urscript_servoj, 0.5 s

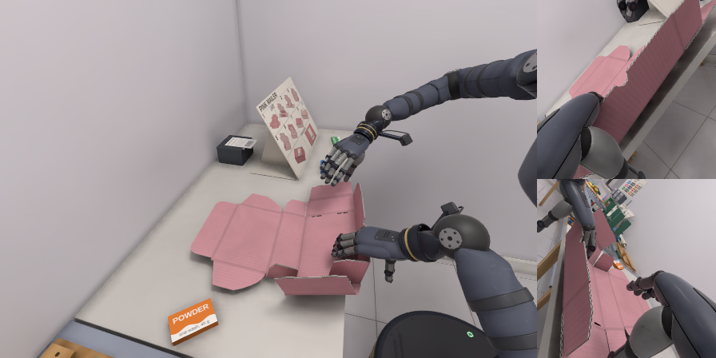R joints 30 70 -51 119 101 -23 -51, 465 -175 118, 34 32 -89, 33 84 43, 96, tips 15 -13 123, 21 105 124, 4 106 125, -13 107 122, -28 104 102. L joints 8 24 -48 132 -1 -78 33, 391 39 46, 14 -6 -99, -91 39 -15, 96, tips 15 12 123, 21 -106 124, 4 -106 125, -13 -107 122, -28 -104 102. Torso joints 684. Base. Camera 474 461 543, 25 -79 -56, -96 -28 -4
servoj([0.5236, 1.2219, -0.8946, 2.0701, 1.7554, -0.4054, -0.8914]) # right
rq_move(0) # right
set_thumb([0.015, -0.013, 0.123]) # right
set_index([0.021, 0.105, 0.124]) # right
set_middle([0.004, 0.106, 0.125]) # right
set_ring([-0.013, 0.107, 0.122]) # right
set_little([-0.028, 0.104, 0.102]) # right
servoj([0.1370, 0.4274, -0.8321, 2.2993, -0.0227, -1.3678, 0.5825]) # left
rq_move(0) # left
set_thumb([0.015, 0.012, 0.123]) # left
set_index([0.021, -0.106, 0.124]) # left
set_middle([0.004, -0.106, 0.125]) # left
set_ring([-0.013, -0.107, 0.122]) # left
set_little([-0.028, -0.104, 0.102]) # left
set_torso([0.684])
set_base([0.000, 0.000, 0.0000])

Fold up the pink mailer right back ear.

servoj([0.4397, 0.9617, -0.6250, 1.6381, 2.2391, -0.8793, -1.7333]) # right
set_index([0.021, 0.106, 0.124]) # right
set_ring([-0.013, 0.107, 0.121]) # right
servoj([0.0037, 0.4247, -0.8683, 2.1699, -0.2697, -1.1081, 0.7009]) # left
set_ring([-0.013, -0.106, 0.122]) # left
set_little([-0.027, -0.105, 0.102]) # left
set_torso([0.683])
set_base([0.000, 0.000, -0.0003])
